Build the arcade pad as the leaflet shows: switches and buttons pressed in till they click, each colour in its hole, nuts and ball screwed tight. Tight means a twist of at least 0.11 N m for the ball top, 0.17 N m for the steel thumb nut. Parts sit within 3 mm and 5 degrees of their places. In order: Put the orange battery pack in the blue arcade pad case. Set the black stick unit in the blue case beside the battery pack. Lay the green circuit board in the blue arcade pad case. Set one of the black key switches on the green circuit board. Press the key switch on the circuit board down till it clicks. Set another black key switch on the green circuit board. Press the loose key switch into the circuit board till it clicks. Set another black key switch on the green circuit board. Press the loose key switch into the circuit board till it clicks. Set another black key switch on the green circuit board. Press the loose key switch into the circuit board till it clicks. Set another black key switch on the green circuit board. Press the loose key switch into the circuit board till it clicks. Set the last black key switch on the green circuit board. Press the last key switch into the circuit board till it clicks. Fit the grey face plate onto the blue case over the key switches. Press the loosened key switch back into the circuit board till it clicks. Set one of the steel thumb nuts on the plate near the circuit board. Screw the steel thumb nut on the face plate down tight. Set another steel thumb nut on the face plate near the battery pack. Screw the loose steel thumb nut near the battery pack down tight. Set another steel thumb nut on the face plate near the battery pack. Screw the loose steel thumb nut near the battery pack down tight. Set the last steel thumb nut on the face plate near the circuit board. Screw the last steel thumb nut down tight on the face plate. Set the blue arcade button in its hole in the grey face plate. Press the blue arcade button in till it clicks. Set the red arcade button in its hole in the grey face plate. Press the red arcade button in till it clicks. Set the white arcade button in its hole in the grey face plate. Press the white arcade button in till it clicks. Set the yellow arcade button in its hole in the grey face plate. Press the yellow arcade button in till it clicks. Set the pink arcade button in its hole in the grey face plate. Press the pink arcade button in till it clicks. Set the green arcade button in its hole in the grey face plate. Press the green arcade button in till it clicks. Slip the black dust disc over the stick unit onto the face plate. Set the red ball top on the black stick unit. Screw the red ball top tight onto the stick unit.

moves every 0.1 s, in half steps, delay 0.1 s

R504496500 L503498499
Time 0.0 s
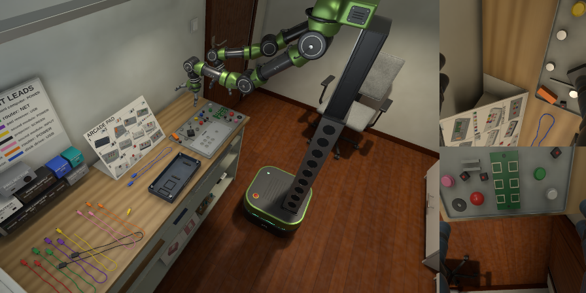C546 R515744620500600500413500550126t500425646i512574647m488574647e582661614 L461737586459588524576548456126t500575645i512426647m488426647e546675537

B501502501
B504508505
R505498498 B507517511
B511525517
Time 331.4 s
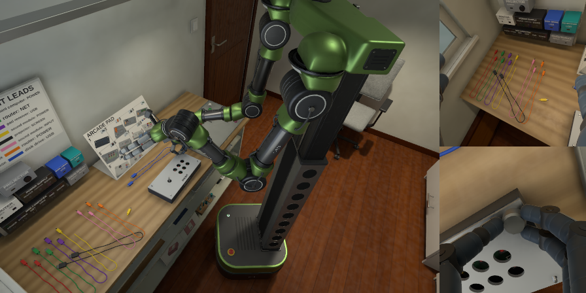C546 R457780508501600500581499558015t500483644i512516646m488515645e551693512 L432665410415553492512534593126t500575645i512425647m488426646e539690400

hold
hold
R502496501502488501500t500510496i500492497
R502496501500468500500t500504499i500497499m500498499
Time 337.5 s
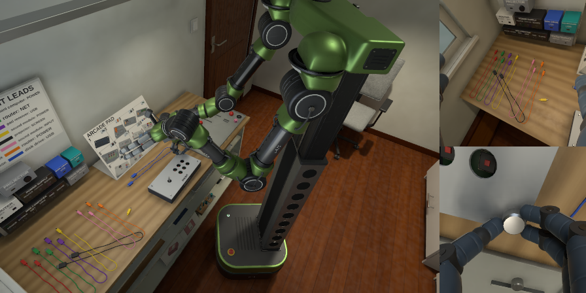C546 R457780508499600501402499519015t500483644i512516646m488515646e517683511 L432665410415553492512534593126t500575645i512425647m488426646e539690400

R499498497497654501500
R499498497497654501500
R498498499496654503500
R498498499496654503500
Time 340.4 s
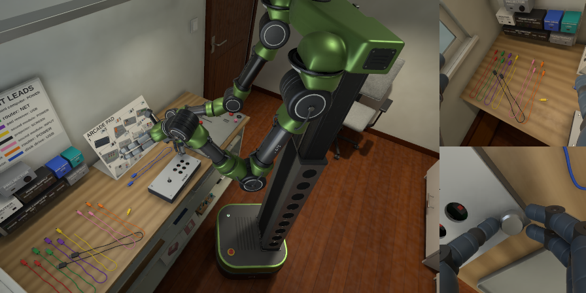C546 R457780508498600500441499581026t500477645i512521646m488521646e525687514 L432665410415553492512534593126t500575645i512425647m488426646e539690400

R503496499502348496500
R503498499501346498500t500499500m500501500
R503498499501346498500
R504498500503346499500
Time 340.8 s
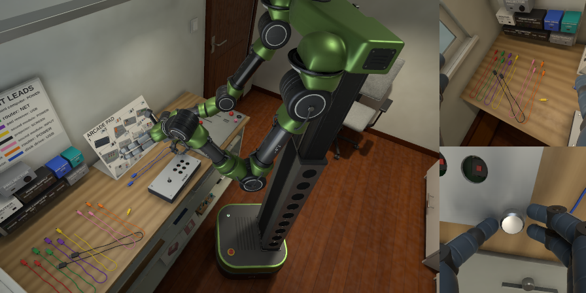C546 R457780508499600499401499512028t500477645i512522646m488522646e517684511 L432665410415553492512534593126t500575645i512425647m488426646e539690400

R504496500503348499500
R502496501503348499500
R502498501503348499500
R502498501503348499500
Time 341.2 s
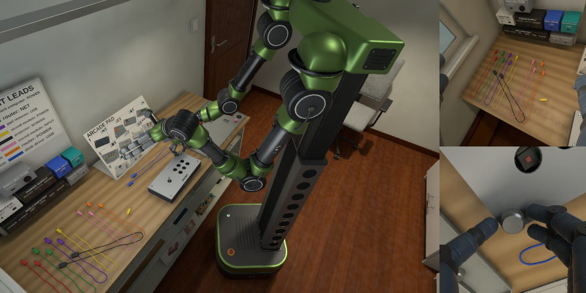C546 R457780508499600499425498434029t500476645i512522646m488522646e521685507 L432665410415553492512534593126t500575645i512425647m488426646e539690400

R502498501504346502500
R502498501502346501500
R504498502502346501500
R503498499501348503500
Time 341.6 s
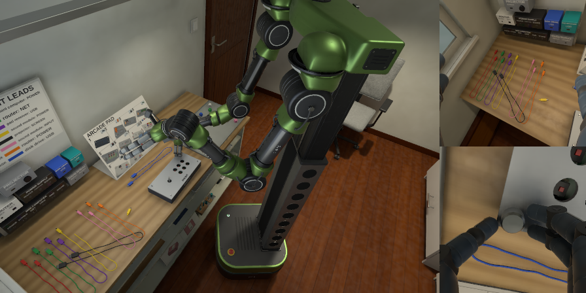C546 R456780508500600499498499400029t500476645i512522646m488522646e534690507 L432665410415553492512534593126t500575645i512425647m488426646e539690400

R503498499501348503500
R501498498500352504500
R500500500500364504500
R499500502499386506500
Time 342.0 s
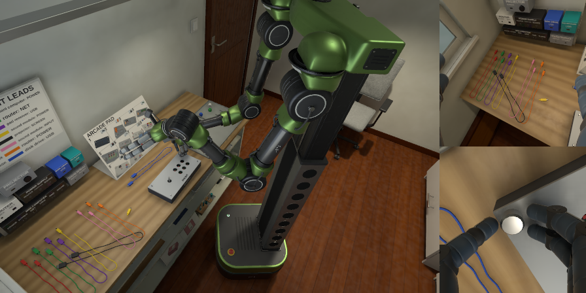C546 R457780508502600500572498431029t500476645i512522646m488522646e548692509 L432665410415553492512534593126t500575645i512425647m488426646e539690400

R497498501499426506500
R499498502500460504500
hold
hold
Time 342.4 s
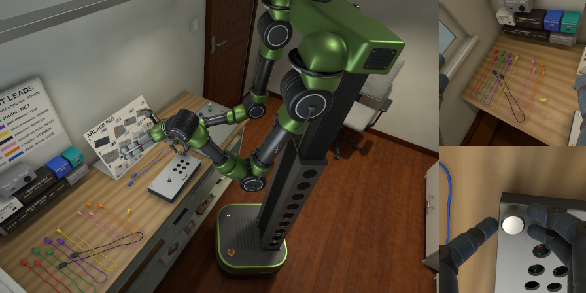C546 R456780508500600500596500474029t500476645i512522646m488522646e554693511 L432665410415553492512534593126t500575645i512425647m488426646e539690400

hold
hold
R503498499497504501500t500504500i500496500m500496500
R503498499499508502500
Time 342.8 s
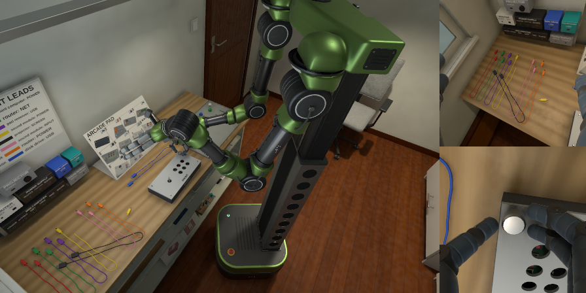C546 R456780508500600500597500476029t500476645i512522646m488522646e554693511 L432665410415553492512534593126t500575645i512425647m488426646e539690400

R502498501500512500500t500504500i500496500
R500498500500518500500t500504500i500496500m500496500
R500498500500530500500t500501500i500499500m500500501
R503500499500548500500t500505498i500497499m500497499
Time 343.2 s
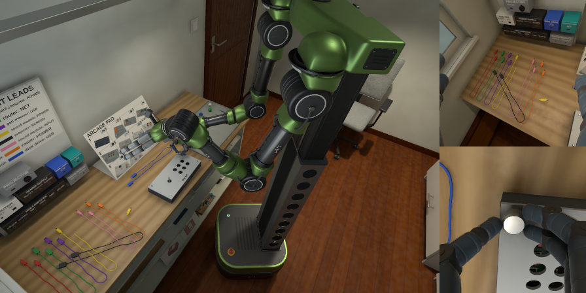C546 R456780508500600500595500469020t500481645i512518646m488518646e554693511 L432665410415553492512534593126t500575645i512425647m488426646e539690400

R503500499500582500500t500511495i500493497m500493497
R502500501500612500500t500510496
R502498501500638500500t500508497i500496499m500496499
R504496502502650501500t500510497i500495499m500496499
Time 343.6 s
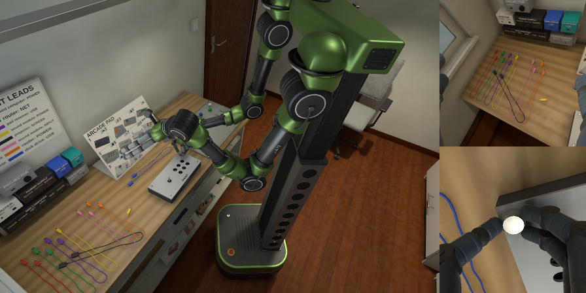C546 R456780508500600499573499431016t500482644i512516645m488515645e550693510 L432665410415553492512534593126t500575645i512425647m488426646e539690400

R504496500503656499500t500511496i500494498m500495498
R503496499503658499500t500513495i500492497m500493497
R503498499501660498500i500491497
R503496499501660498500i500492497
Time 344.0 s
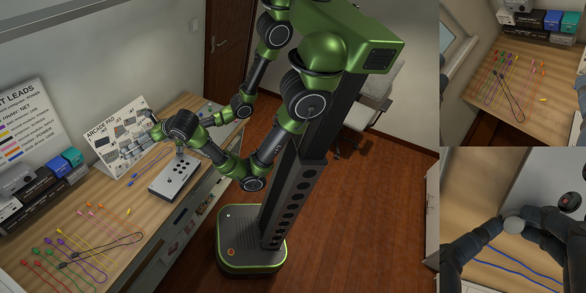C546 R457780509499600499498499400016t500482644i512516645m488515645e537690507 L432665410415553492512534593126t500575645i512425647m488426646e539690400

R504496497501660498500
R504496497499660497500
R502496496499660497500m500493498
R501496498497660496500
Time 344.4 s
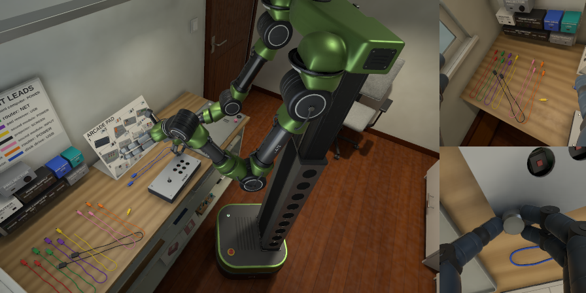C546 R457780509498600500422498437016t500483644i512516645m488515645e523686506 L432665410415553492512534593126t500575645i512425647m488426646e539690400

R501496498497660496500
R501496498496660498500
R501496498496660498500
R499496497496660498500
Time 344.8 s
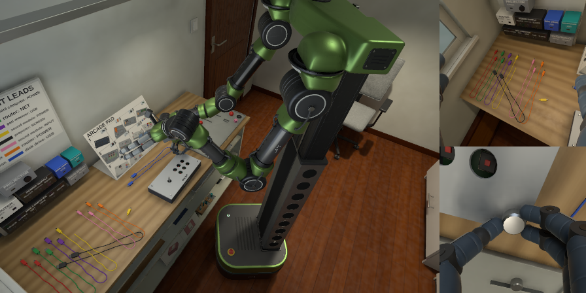C546 R457780508499600501402499518016t500483644i512516645m488515645e517683510 L432665410415553492512534593126t500575645i512425647m488426646e539690400

R499496497497660501500
R499496497497654501500
R499496497497618501500
hold
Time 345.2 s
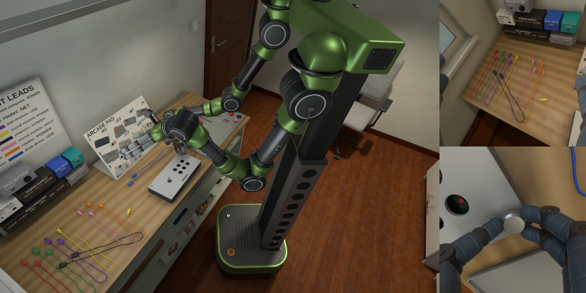C546 R457780508500600502448499585016t500483644i512516645m488515645e524687514 L432665410415553492512534593126t500575645i512425647m488426646e539690400

R500496500
hold
hold
R500496500499502502500
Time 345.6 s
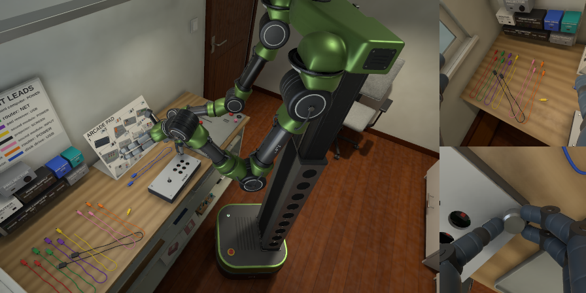C546 R457780508500600500467500594016t500483644i512516645m488515645e529688515 L432665410415553492512534593126t500575645i512425647m488426646e539690400

hold
Rt500514494i500490496m500491496
R500496500499510502500t500517493i500488496m500489496
R500496500500522500500t500518492i500486495m500487495
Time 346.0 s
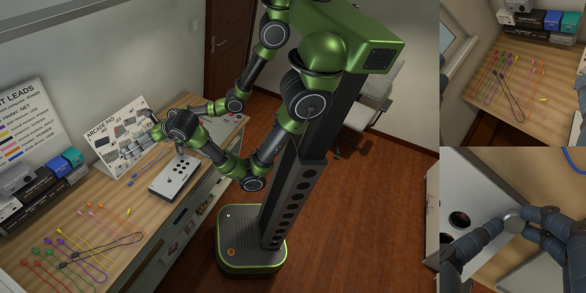C546 R457780508500600500468500595015t500483644i512516645m488515645e530689515 L432665410415553492512534593126t500575645i512425647m488426646e539690400

R500496500500546500500
R500496500500572500500
R500496500499592502500
R500496500499602502500
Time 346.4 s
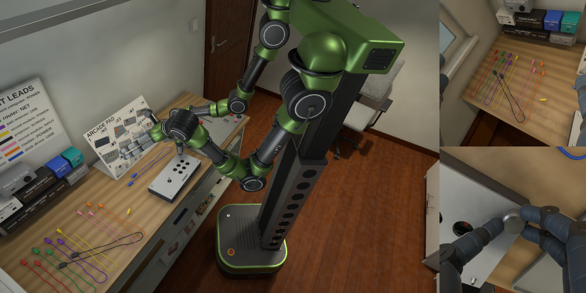C546 R457780508500600500493500600015t500483644i512515645m488515645e533690515 L432665410415553492512534593126t500575645i512425647m488426646e539690400

R500496500499606502500
R500496500499604502500
R500496500499578502500
R502496501499546502500
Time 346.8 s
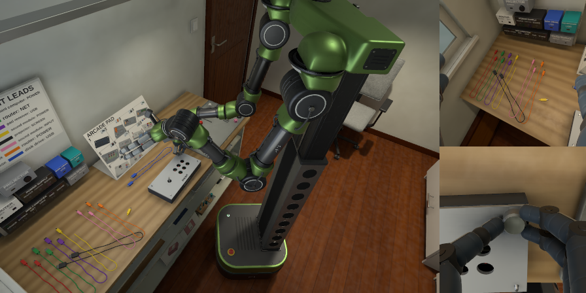C546 R457780508500600500547499588015t500483644i512515645m488515645e543692513 L432665410415553492512534593126t500575645i512425647m488426646e539690400

hold
hold
hold
hold
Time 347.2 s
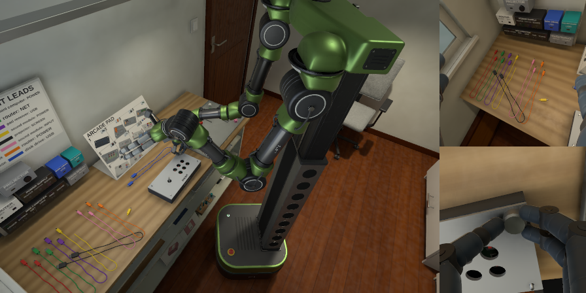C546 R456780508500600500559500581015t500483644i512515645m488516646e547692513 L432665410415553492512534593126t500575645i512425647m488426646e539690400

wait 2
R502496501500510500500
R502496501500522500500
R502496501500542500500
R503498499500558500500
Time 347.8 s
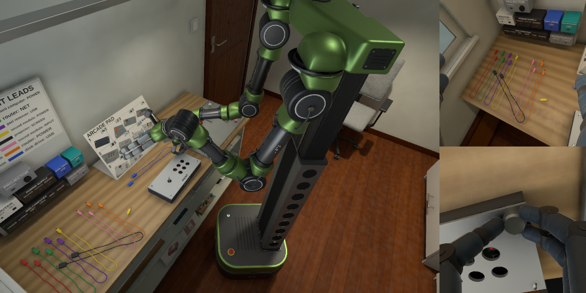C546 R456780508500600500563500577015t500483644i512514645m488516646e547692512 L432665410415553492512534593126t500575645i512425647m488426646e539690400

R504498500500568500500t500517493i500489496m500484494
R505498498500574500500
R505498498499576502500
R506498496499572502500
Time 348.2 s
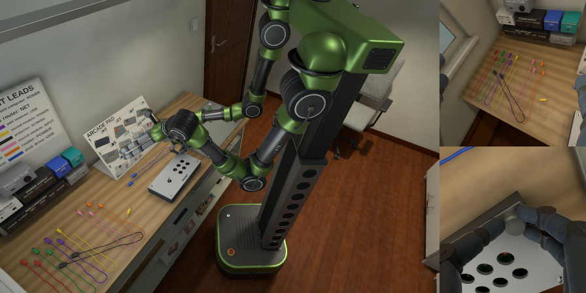C546 R456780509501600500586499550014t500484644i512512645m488517646e551693512 L432665410415553492512534593126t500575645i512425647m488426646e539690400

R504498495499552502500i500492496m500482492
hold
R505500494500514500500
Rt500515494i500493497m500480491
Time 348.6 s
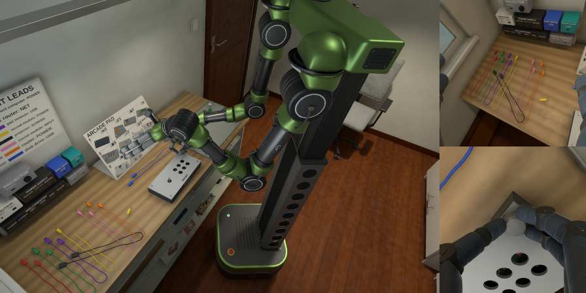C546 R456780509499600500597501526013t500485643i512511645m488519647e554693511 L432665410415553492512534593126t500575645i512425647m488426646e539690400

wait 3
Rt500510496i500495498m500484493
R505500494t500504499i500498499m500494498
R505498494t500499500i500501500m500501500
R507494494t500498500i500502500m500502500
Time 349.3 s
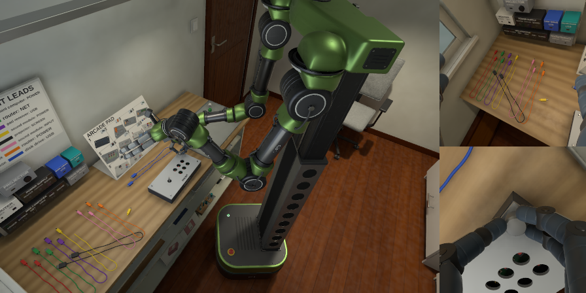C546 R456780509499600500597501524014t500485643i512512645m488520647e554693511 L432665410415553492512534593126t500575645i512425647m488426646e539690400

R510478498498496499500t500498500i500502500
R515464510501488498500
R533464538501464498500
R548472567501440498500t500498501i500504501
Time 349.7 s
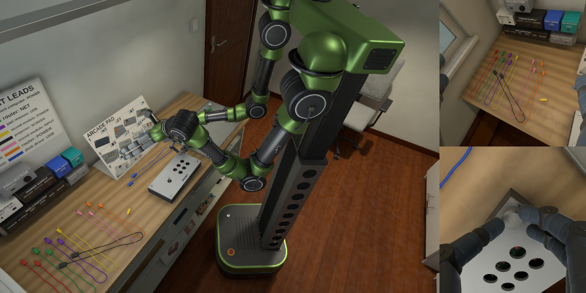C546 R457776509500600500596500527018t500483644i512514645m488521647e556693511 L432665410415553492512534593126t500575645i512425647m488426646e539690400

R566486595499416497500t500497501i500505501
R575492613499396497500t500496501i500506501
R583496623500384500500t500497501i500504501
R587496630500378500500
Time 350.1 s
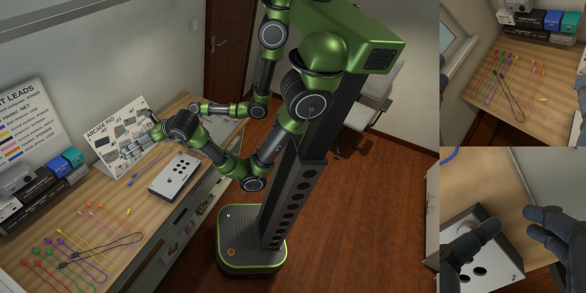C546 R467774524502600501575498566023t500480644i512519646m488521647e559693511 L432665410415553492512534593126t500575645i512425647m488426646e539690400

R590496631501376498500t500499501
R594498633502376496500
R596498634504376497500
R598498635507376499500
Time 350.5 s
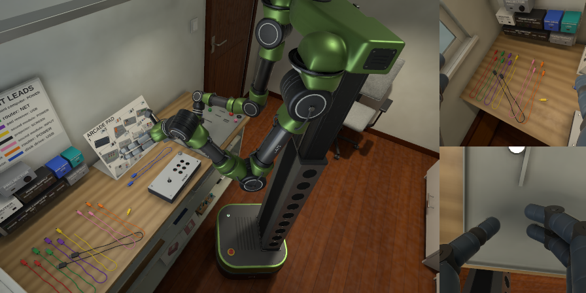C546 R481774545499600503518497598025t500478646i512520646m488521647e554693514 L432665410415553492512534593126t500575645i512425647m488426646e539690400

R599498633513376500500
R599498633521376503500
R595498627520380500500
R590498622514386493500
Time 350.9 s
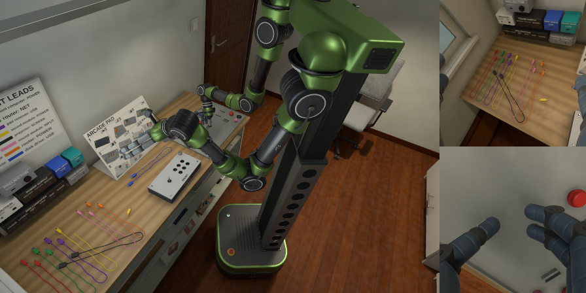C546 R495774567492599508453489588025t500478646i512520646m488521647e550692519 L432665410415553492512534593126t500575645i512425647m488426646e539690400

R578498606504402486500
R561498586496420480500
R542498560492446483500
hold
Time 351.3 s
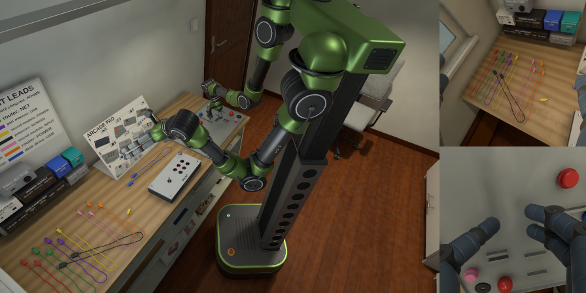C546 R506774583493600506415491552025t500478646i512520646m488521647e548692523 L432665410415553492512534593126t500575645i512425647m488426646e539690400

R512498517499486493500
hold
hold
hold
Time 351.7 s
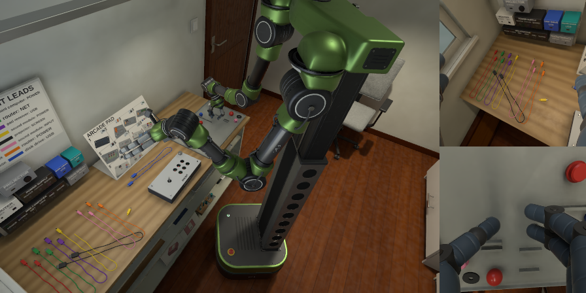C546 R508774586496600503411495544025t500478646i512520646m488521647e546691527 L432665410415553492512534593126t500575645i512425647m488426646e539690400

hold
B504503505
B515510517
B528519533
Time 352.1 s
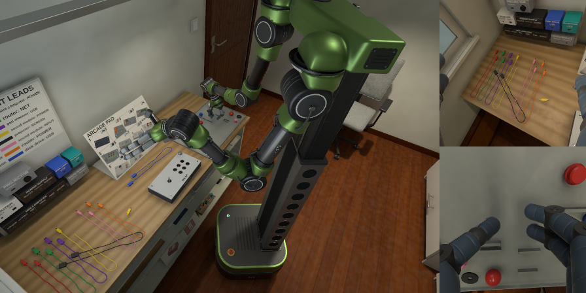C546 R506774585496600503410495543025t500478646i512520646m488521647e545691526 L432665408415553491511534593126t500575645i512426647m488426646e539690399

B538526545
B543530550
B542529548
B534524540
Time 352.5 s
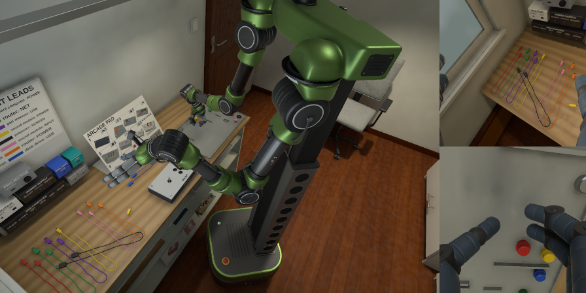C546 R475774561496600503405495531025t500478646i512520646m488521647e524691511 L423666377417553480499534594126t500575645i512425647m488426646e532690384

B521515526
hold
R515500511
hold
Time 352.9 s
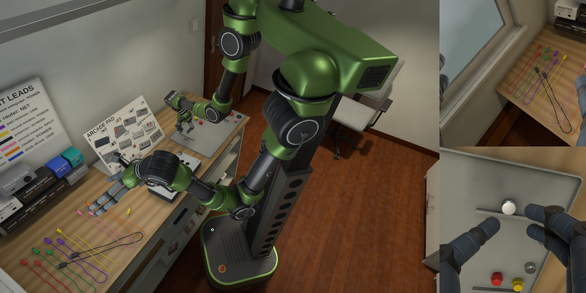C546 R461773548496600504403495525025t500478646i512520646m488521647e510691498 L421666360419553476494533594126t500575645i512425647m488426646e529690373

hold
hold
hold
hold
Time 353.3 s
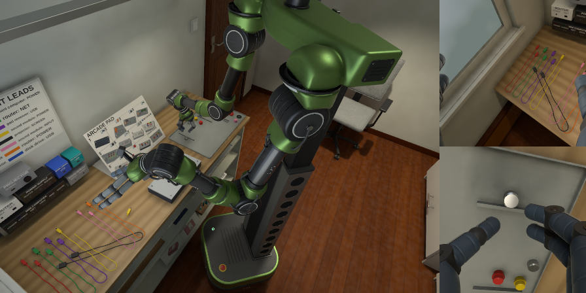C546 R462774550496600503403495526025t500478646i512520646m488521647e510691500 L422665363419553475494534594126t500575645i512425647m488426646e529690374

hold
hold
hold
hold
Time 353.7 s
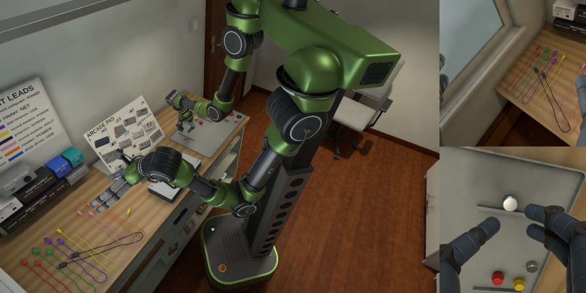C546 R462774549496600503403495526025t500478646i512520646m488521647e510691499 L422665362419553475493534594126t500575645i512425647m488426646e529690374

hold
hold
R501518498499500497500t500499500i500501500
R503538499497500496500
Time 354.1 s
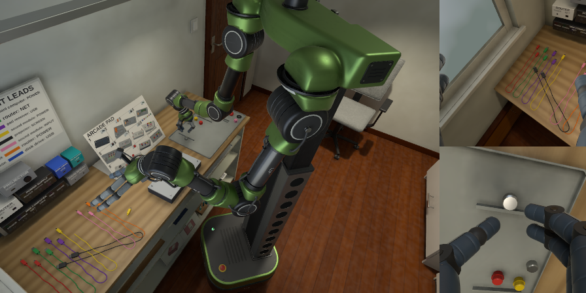C546 R462774550496600503403495526025t500478646i512520646m488521647e510691499 L422665362419553475494534594126t500575645i512425647m488426646e528690374

R504564500495500496500
R504578500494500495500
R502574501495500496500
R501562498
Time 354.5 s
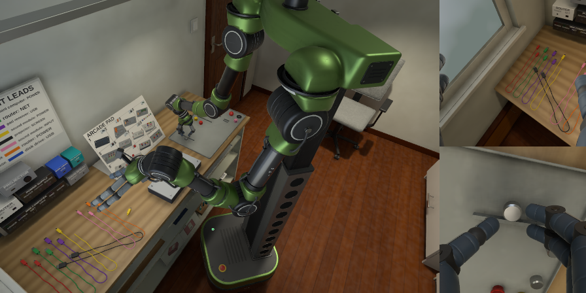C546 R462784550499600500403499526027t500477646i512521646m488521647e505689503 L422665362419553475494534594126t500575645i512425647m488426646e529690374

R501538498
hold
hold
R504500497
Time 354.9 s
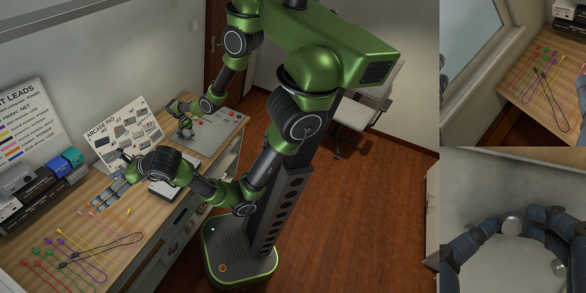C546 R462790550500600500403500526027t500477646i512521646m488521647e500687507 L422665362419553475494534594126t500575645i512425647m488426646e529690374

hold
hold
hold
hold
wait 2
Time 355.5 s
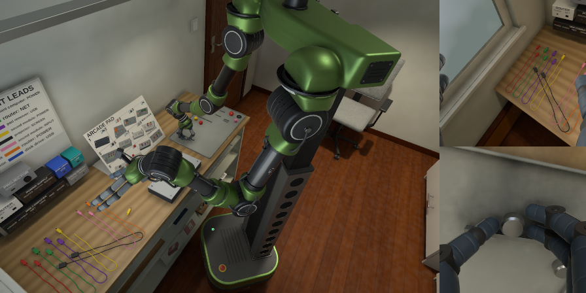C546 R462790550500600500403500526027t500477646i512521646m488521647e500687507 L422665362419553475494534594126t500575645i512425647m488426646e529690374

hold
Rt500505500i500496500m500495500
hold
Rt500505500i500496500m500495500
Rt500501500i500496500m500499500
Ri500496501
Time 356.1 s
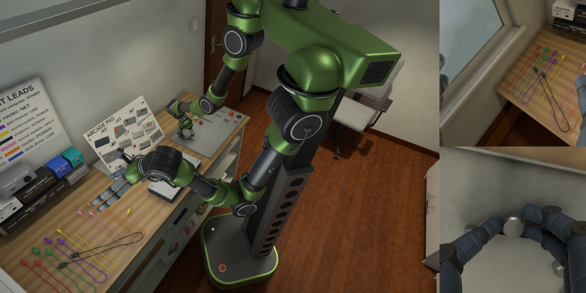C546 R462790550500600500403500526020t500481646i512518646m488518647e500687507 L422665362419553475494534594126t500575645i512425647m488426646e529690374

Ri500496500m500500499
Ri500495500
Ri500494500
hold
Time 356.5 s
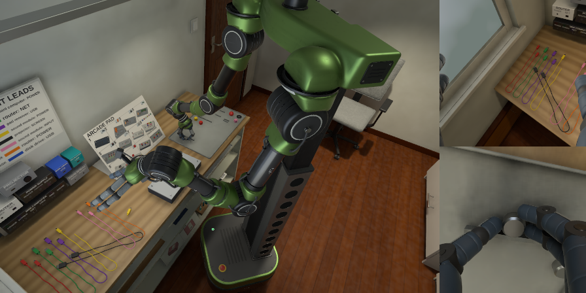C546 R462790550500600500403500526018t500481646i512513647m488519646e500687507 L422665362419553475494534594126t500575645i512425647m488426646e529690374

Rt500503499i500499499m500498500
Rt500508497i500497498m500495499
Rt500511496i500495497m500493498
R501488498t500508497i500495498m500495498
